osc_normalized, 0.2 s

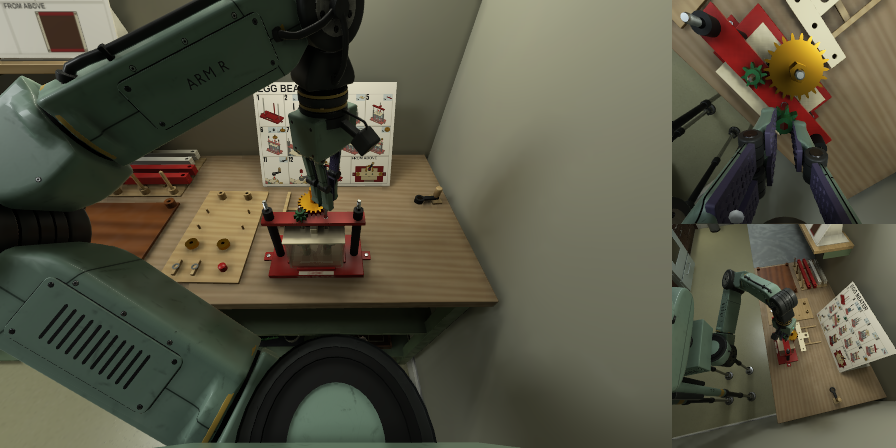R 546 15 209, 0 0 -100, 76 -65 0, 13. Base. Head 0 48. Camera 235 0 474, 67 0 -74, 0 -100 0

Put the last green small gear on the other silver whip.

[-0.002, -0.001, -0.020, 0.000, 0.000, 0.000, 1.00, 0.000, 0.000, 0.000, 0.000, 0.000]
